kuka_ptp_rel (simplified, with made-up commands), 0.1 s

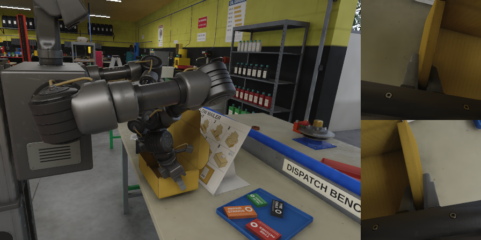R joints 102 4 -125 133 -72 -35 38, 439 -124 856, 45 0 -89, -1 -100 0, 9. L joints 102 2 -125 132 -73 -35 39, 439 111 857, 45 0 -89, 0 -100 0, 9. Torso joints 703. Base. Camera 78 -797 1327, 44 86 -28, 90 -44 5

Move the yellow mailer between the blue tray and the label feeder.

R: PTP_REL {A1 -0.81, A2 -0.06, A3 -0.39, A4 -0.43, A5 0.02, A6 -0.75, A7 -0.16}
R: GRIP(6.3)
L: PTP_REL {A1 -0.78, A2 0.08, A3 -0.36, A4 -0.50, A5 0.08, A6 -0.69, A7 -0.40}
L: GRIP(6.2)
